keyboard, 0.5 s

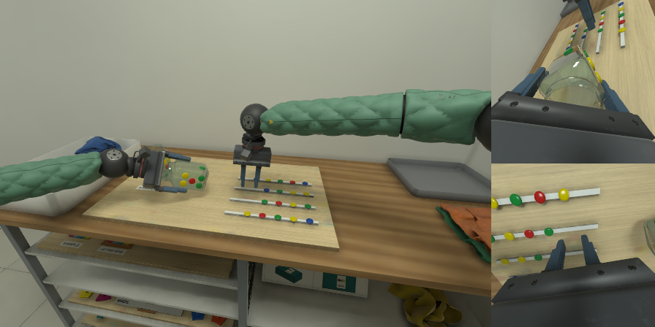R 13 377 610, -7 100 -2, -100 -7 4, 31. L -201 365 644, 89 34 29, -1 66 -75, 100. Camera 1265, 0 45 89, 100 0 0

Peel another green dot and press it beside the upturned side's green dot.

R> d42 f45 s14 i1 e6 l5 L> d1 x10
